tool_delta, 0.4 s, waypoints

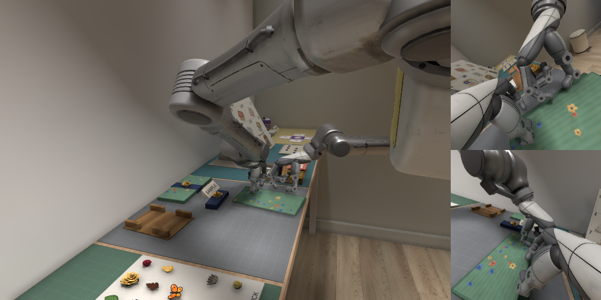R 172 391 895, -27 93 -24, -88 -14 46, 12, tips 16 31 122, 18 71 124, 7 47 80, -11 44 71. L 102 403 944, 7 99 11, -50 13 -85, 10, tips 17 -33 121, 18 -71 124, 7 -47 80, -11 -43 71. Camera 426, -1 27 96, 100 4 0

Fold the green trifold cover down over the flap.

R505501520500500500500t500499500m500500500r500500500 L500500506500500500504t499504502i500500500m500500500r500500501
